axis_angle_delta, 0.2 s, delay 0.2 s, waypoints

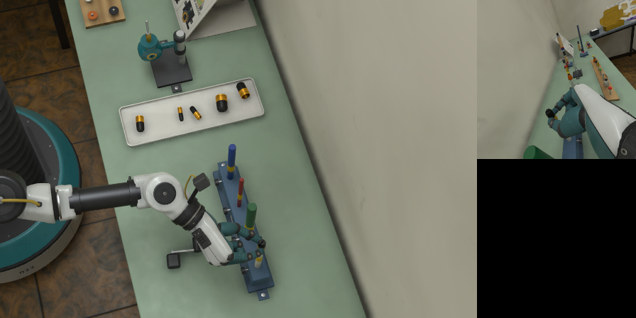R 479 -760 191, 81 -29 -51, -34 -94 -1, 3, tips 17 34 124, 17 57 125, 7 45 62, -10 43 56, -22 42 51. Base. Camera 155 -1171 1708, 23 36 -91, 88 -47 4

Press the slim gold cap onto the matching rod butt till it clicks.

position: 0.1 0.0 0.1; rotation: 0.70 0.55 -0.45 0.7; gripper: 0.6; thumb: 0.0 -0.4 0.0; index: 0.0 0.4 0.0; middle: 0.0 0.0 0.0; ring: 0.0 0.0 0.0; little: 0.1 -0.1 0.0
base: 0.0 0.0 0.0
